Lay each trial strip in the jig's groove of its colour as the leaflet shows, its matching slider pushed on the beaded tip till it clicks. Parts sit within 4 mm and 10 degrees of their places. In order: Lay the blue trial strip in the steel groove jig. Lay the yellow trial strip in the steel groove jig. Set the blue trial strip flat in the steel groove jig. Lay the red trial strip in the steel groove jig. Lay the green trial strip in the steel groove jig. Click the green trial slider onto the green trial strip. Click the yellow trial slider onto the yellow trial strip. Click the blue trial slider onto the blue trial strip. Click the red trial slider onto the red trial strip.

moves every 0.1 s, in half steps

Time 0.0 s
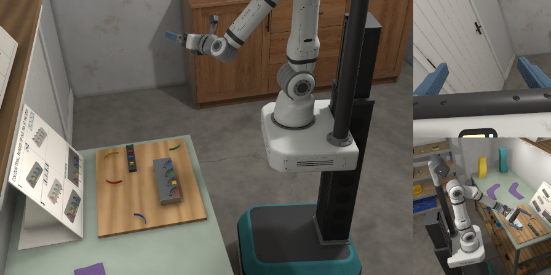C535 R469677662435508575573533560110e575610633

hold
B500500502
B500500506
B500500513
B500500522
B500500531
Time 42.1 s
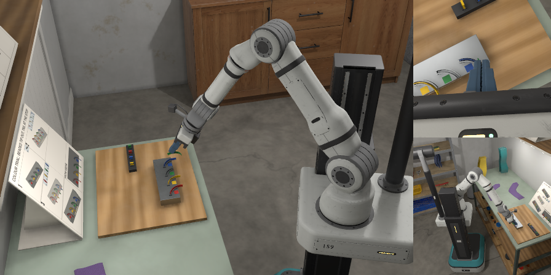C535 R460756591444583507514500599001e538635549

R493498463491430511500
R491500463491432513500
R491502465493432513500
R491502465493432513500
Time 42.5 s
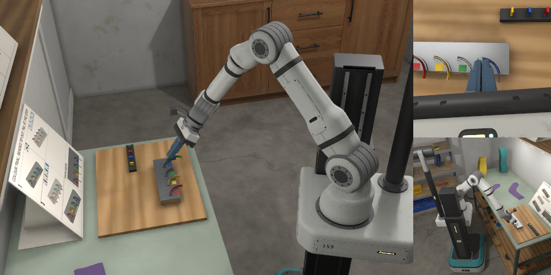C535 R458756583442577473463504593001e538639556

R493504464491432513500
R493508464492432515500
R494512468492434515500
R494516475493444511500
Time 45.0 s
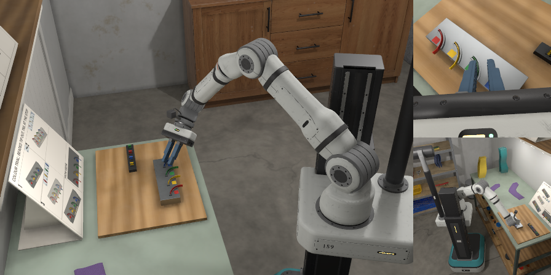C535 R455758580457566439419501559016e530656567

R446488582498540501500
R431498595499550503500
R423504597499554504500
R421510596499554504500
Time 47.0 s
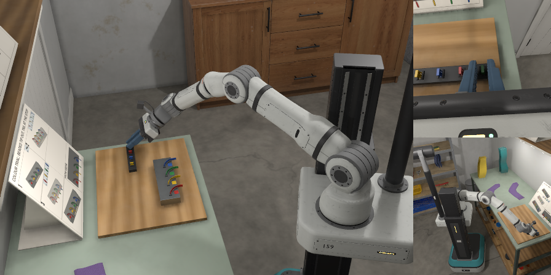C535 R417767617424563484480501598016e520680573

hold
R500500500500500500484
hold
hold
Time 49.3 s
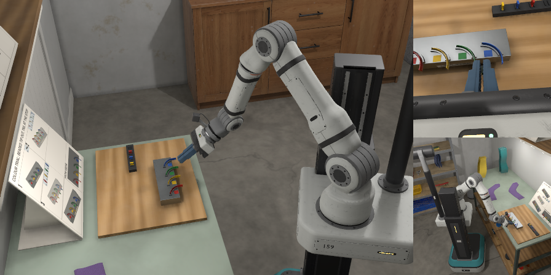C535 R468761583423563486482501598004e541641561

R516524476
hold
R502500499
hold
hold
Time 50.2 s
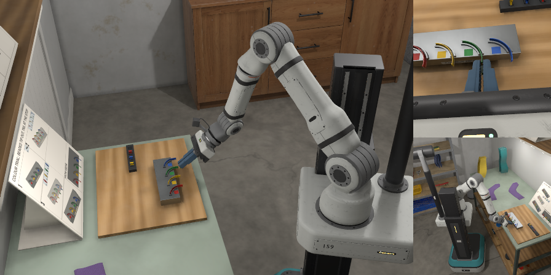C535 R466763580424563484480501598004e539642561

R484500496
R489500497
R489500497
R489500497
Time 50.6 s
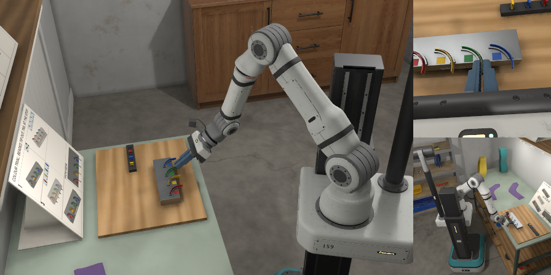C535 R464763580424563484480501598004e538643560

R487500498
R487500498
R489500497
hold
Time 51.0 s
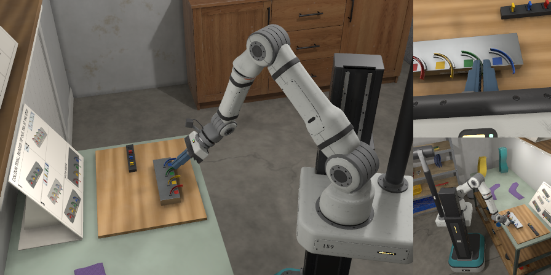C535 R461763580424563484480501598004e537643560

hold
R504500499
R508500500
hold
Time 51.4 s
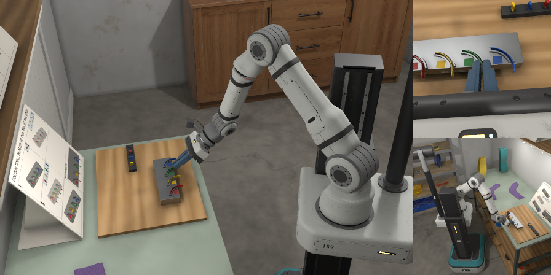C535 R462763580424563484480501598004e537643560

hold
hold
R497500499
R495500497500498500500
R496500499
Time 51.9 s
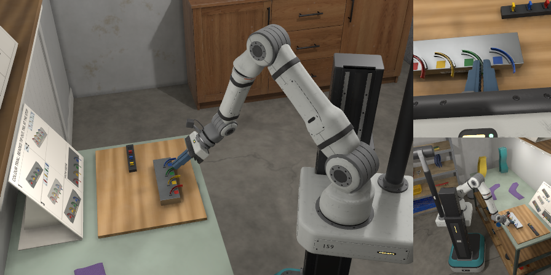C535 R462763579424563484480501598004e537643560

hold
hold
R499500498500500500512
hold
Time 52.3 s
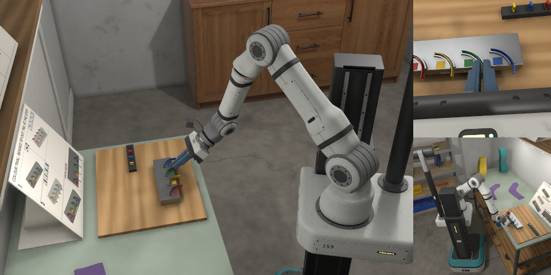C535 R462763579424563483479501598004e537643560

hold
hold
hold
hold
R511486503
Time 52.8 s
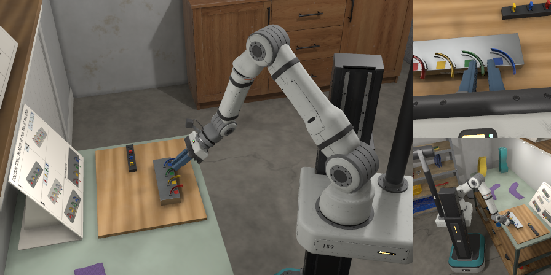C535 R462763579424563483479501598016e537643560

R517474507
R491472518
R454480527
R418492534499502498500
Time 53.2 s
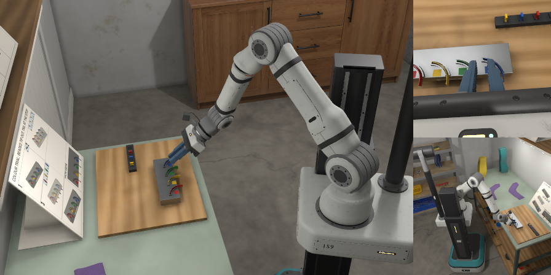C535 R457759584424563483479501598016e538642559

R397502534
R389510532
R392516529501502502500
R410518521
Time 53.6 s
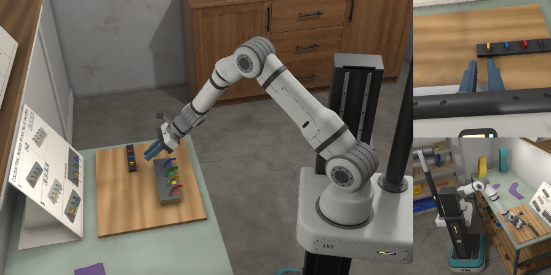C535 R434761591424563484480501598016e528652561

R433518512
R464512505
hold
R500500500
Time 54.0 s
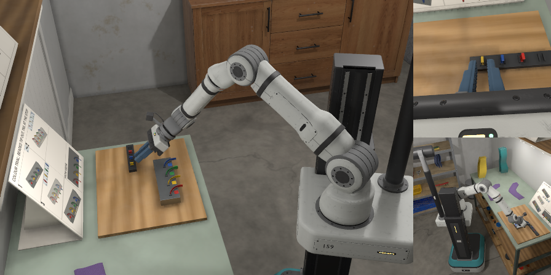C535 R428763592424563484481501598016e523658561

hold
hold
hold
R486510496
R472518492
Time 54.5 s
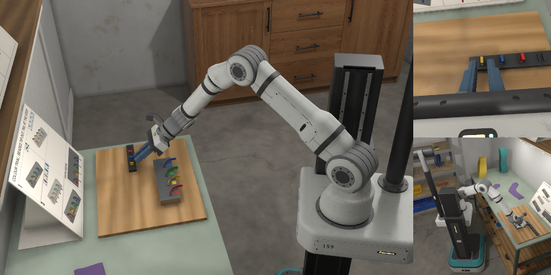C535 R427764592424563484481501598016e522659561

R470518492
R480508496
R489500497
hold
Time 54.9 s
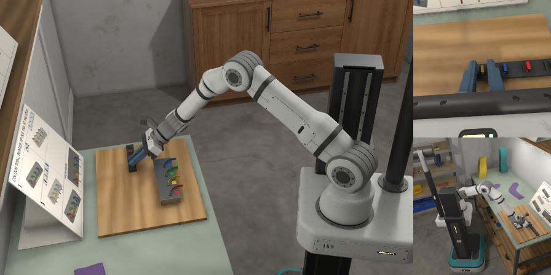C535 R422766590424563484481501598016e519663561

hold
R500500500500500500484
hold
hold
hold
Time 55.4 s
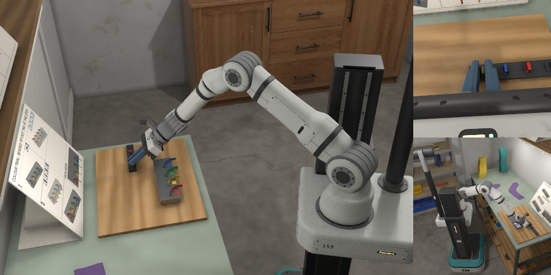C535 R422766590424563484481501598004e519663561

hold
hold
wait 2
R500490500
R506478498
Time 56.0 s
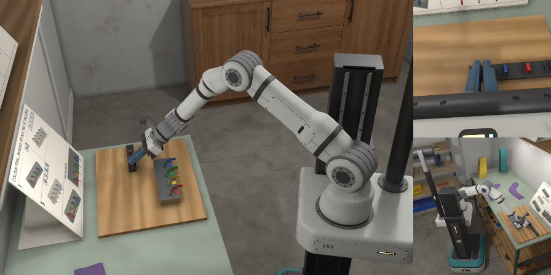C535 R422765590424563484481501598004e519662561

R530466489
R558460478
R588464467
R609476460
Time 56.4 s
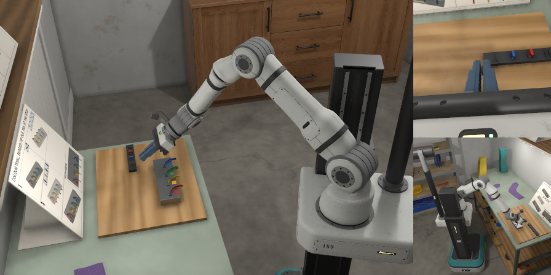C535 R436758585424563485481501598004e526651558

R618490455
R619498453
R618508449500500500500
R612516449
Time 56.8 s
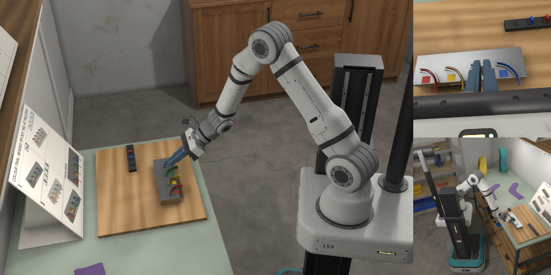C535 R461758575423563485482500598004e537639555

R583528458499500498500
R551534468499500498500
R524526482
hold
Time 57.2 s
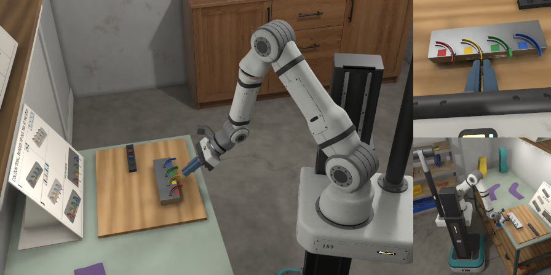C535 R471763569424563485482501598004e539638555

hold
hold
hold
R491500497500498500500
R482502495500496500500
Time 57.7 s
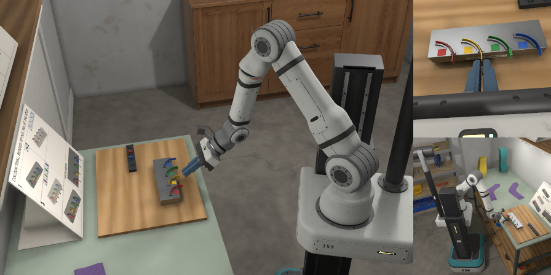C535 R470763569424563485481501598004e539638555

R480502496
R484500496
R486498496
R489498497
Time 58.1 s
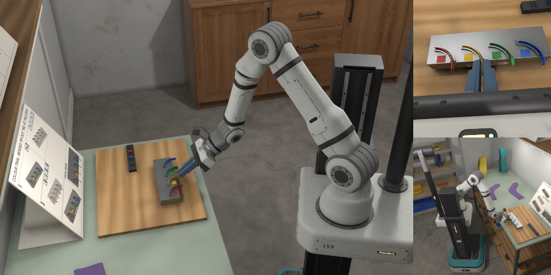C535 R467763568424563484480501598004e537639555

R489500497
R489500497
R489500497
R489498497
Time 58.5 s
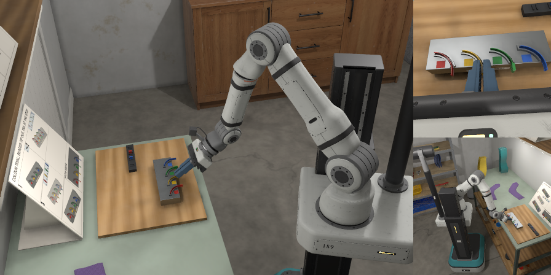C535 R464763567424563484480501598004e536640554

hold
hold
R502500499
R506500500
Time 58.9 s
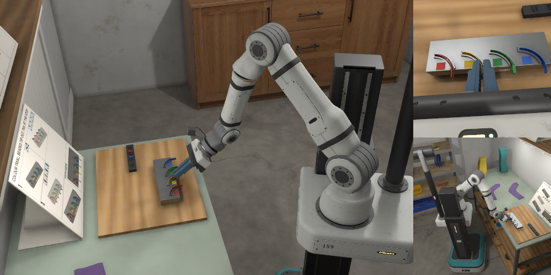C535 R464763567424563484480501598004e536639554

R506500500
hold
hold
R497500499
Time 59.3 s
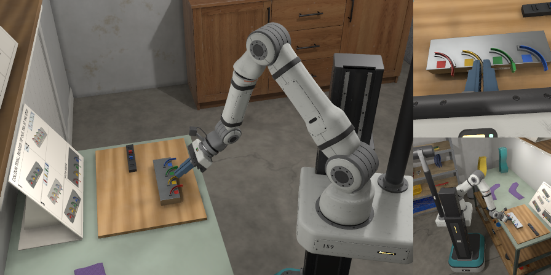C535 R465763567424563484480501598004e536639554

R496500499
R496500499
R497500499
hold
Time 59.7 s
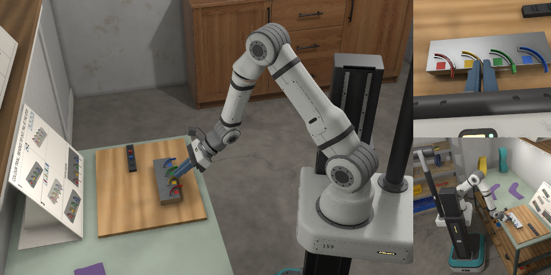C535 R464763567424563484480501598004e536640554

R499500498500500500512
hold
hold
hold
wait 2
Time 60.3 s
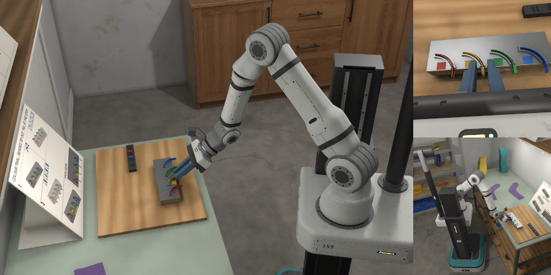C535 R464763567424563484480501598016e536640554

R511488503
R518476509
R498472528
R467480548
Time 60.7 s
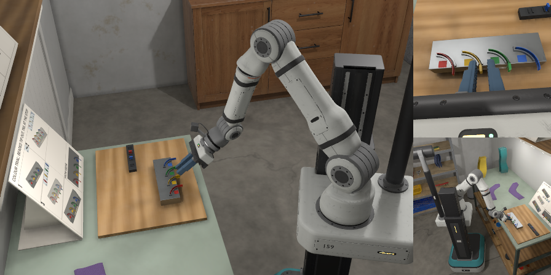C535 R465759570424563484480501598016e539637554

R437490566
R418498573
R408504575
R405506573
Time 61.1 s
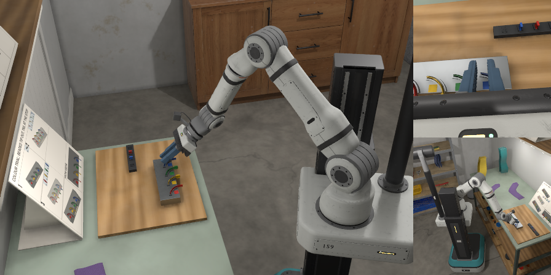C535 R449759585424563484480501598016e534645559

R404510569
R407514564
R421518550
R439518533501502502500
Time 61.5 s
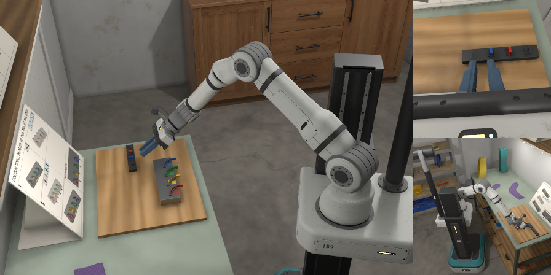C535 R430762598425564483479501598016e525659564

R467510516
R489504505
hold
R499500498
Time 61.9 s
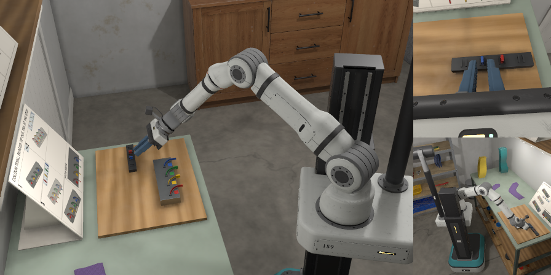C535 R426763601424563484480501598016e523663566

hold
hold
R491508497
R480516496
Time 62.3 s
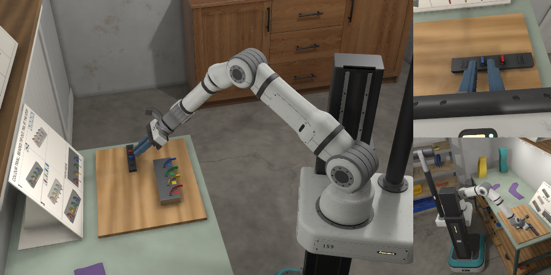C535 R425763600424563484480501598016e522663565

R477518494
R480510496500502500500
R484504496
R489502497
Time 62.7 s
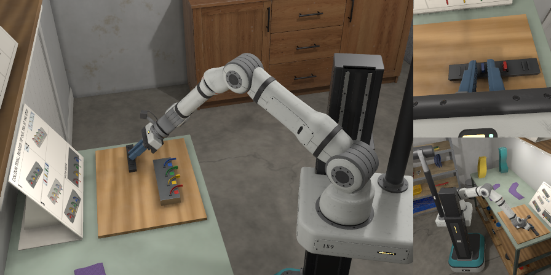C535 R421766599424563485481501598016e520667565

R494500500
hold
hold
R500500500500500500484
hold
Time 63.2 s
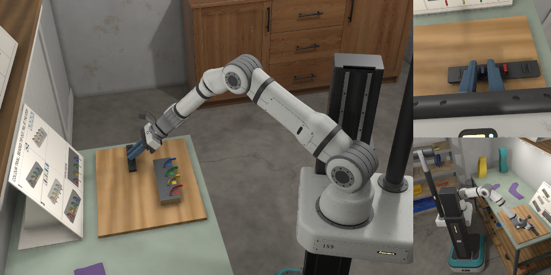C535 R420766599424563485481501598016e519667565

hold
hold
hold
hold
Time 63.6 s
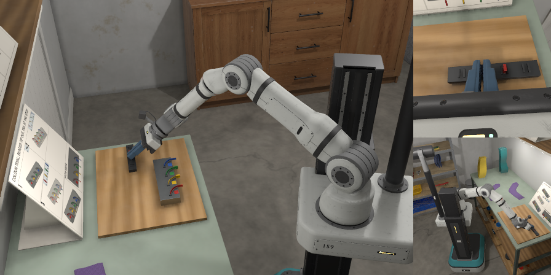C535 R420766599424563485481501598004e519667565

hold
hold
R499490498
R504480499
R526468496
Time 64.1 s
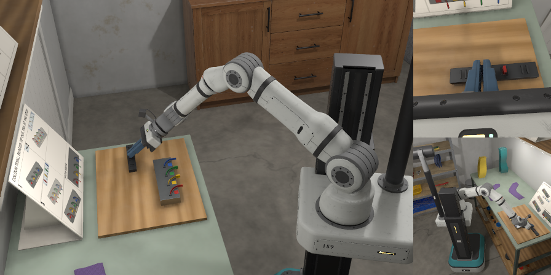C535 R421764599424563485481501598004e520666564

R553462494
R582464494
R602476491
R612488489
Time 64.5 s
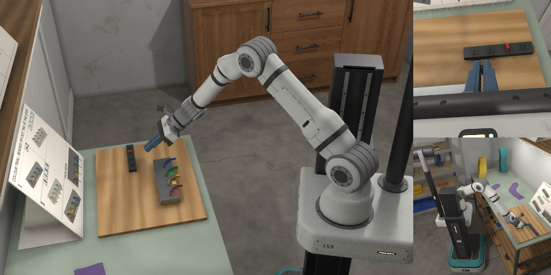C535 R439757597424563485481501598004e529653563

R615496487
R615506485
R607516486499500498500
R577528487
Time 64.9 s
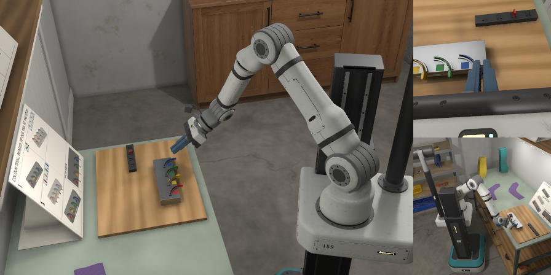C535 R462759594424563485482501598004e540644564

R545534488
R519526492
R505510496500500500500
hold
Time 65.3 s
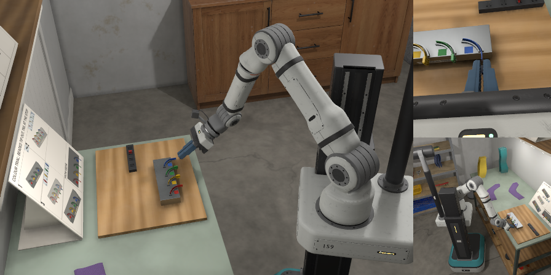C535 R466763593424563485482501598004e541645566

R500500500
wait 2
R491500499500498500500
R484500496500496500500
R482500497
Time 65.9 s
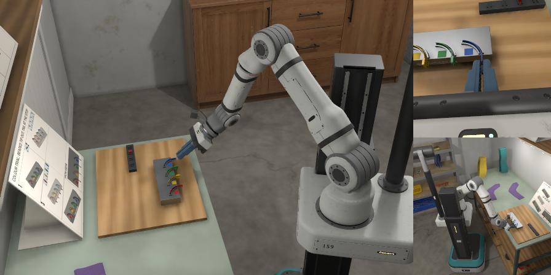C535 R464763593424563484480501598004e540645566

R486500496
R488500495
R489500497
R487498498
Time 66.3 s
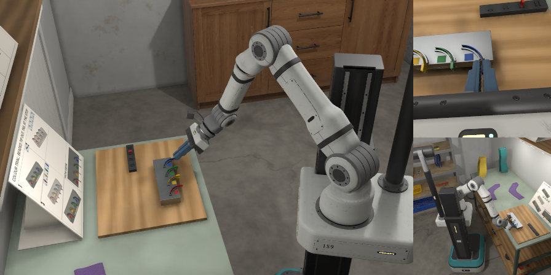C535 R462763592424564484480501598004e539646566

R482498497
R480500496
R482500495
R486500496
